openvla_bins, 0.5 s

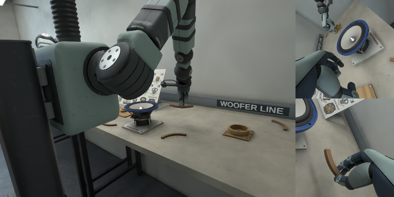R 164 32 818, 8 96 25, 22 -26 94, 7, tips 12 27 104, 21 47 106, 6 48 105, -8 35 48. L -176 -40 987, 8 97 24, -92 -3 39, 27, tips 13 -12 91, 13 -66 92, 5 -37 62, -9 -34 55. Base. Camera 351, -7 -97 -23

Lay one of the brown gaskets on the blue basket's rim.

90 112 124 123 61 110 0 128 128 128 128 128 128 128 128 128 128 128 128 128 128 128 128 128 128 86 128 128 128 128 128 128 128 128 128 128 128 128 128 128 128
